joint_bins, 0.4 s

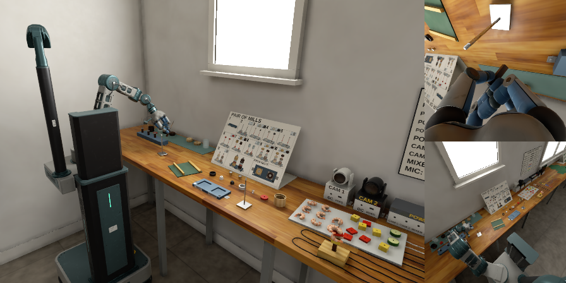R joints 56 26 14 113 37 28 -52, 30 -567 1002, -49 -34 -80, 58 -82 0, 9, tips 0 -14 158, -23 0 98, 0 14 158, 14 0 132. Torso joints 590. Base. Camera -1471 504 1558, 66 -67 -33, -71 -71 2

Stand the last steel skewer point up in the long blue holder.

116 122 123 185 107 28 112 0 128 128 128 128 128 128 128 128 128 128 128 128 128 128 128 128
